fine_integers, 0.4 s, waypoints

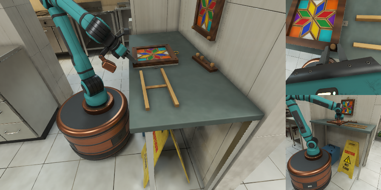R 393 -215 909, 60 22 -77, 34 -94 0, 25. Camera 396 -921 1232, 4 78 -63, 99 -10 -6
39310,-21536,90880,-28091,-4903,-10033,2546

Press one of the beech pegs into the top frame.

39732,-21414,92987,-28095,-4911,-10021,2546
